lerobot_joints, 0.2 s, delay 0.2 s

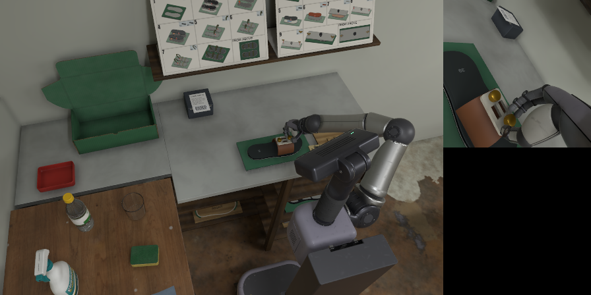R joints 156 28 25 119 -80 -29 58, 488 -93 96, -1 0 -100, 98 22 -1, 22, tips 12 22 104, 20 57 105, 5 57 105, -8 34 55. Torso joints 724. Base. Camera -339 448 1274, 57 -17 -80, -26 -97 2
{"j1.pos": 156.1, "j2.pos": 28.4, "j3.pos": 25.1, "j4.pos": 119.2, "j5.pos": -79.9, "j6.pos": -29.1, "j7.pos": 58.1, "grip.pos": 27, "thumb_x.pos": 12.0, "thumb_y.pos": 22.5, "thumb_z.pos": 104.1, "index_x.pos": 20.3, "index_y.pos": 56.5, "index_z.pos": 105.3, "middle_x.pos": 4.8, "middle_y.pos": 56.7, "middle_z.pos": 105.0, "ring_x.pos": -8.5, "ring_y.pos": 33.9, "ring_z.pos": 55.2, "t1.pos": 724.5, "forward.pos": 0.0, "left.pos": 0.0, "turn_left.pos": 0.0}

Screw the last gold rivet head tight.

{"j1.pos": 133.7, "j2.pos": 50.7, "j3.pos": 48.9, "j4.pos": 106.3, "j5.pos": -53.2, "j6.pos": -44.0, "j7.pos": -21.9, "grip.pos": 27, "thumb_x.pos": 12.1, "thumb_y.pos": 22.2, "thumb_z.pos": 104.1, "index_x.pos": 20.3, "index_y.pos": 56.4, "index_z.pos": 105.3, "middle_x.pos": 4.8, "middle_y.pos": 56.7, "middle_z.pos": 105.0, "ring_x.pos": -8.5, "ring_y.pos": 34.1, "ring_z.pos": 55.3, "t1.pos": 724.7, "forward.pos": -0.1, "left.pos": -0.1, "turn_left.pos": 0.0}
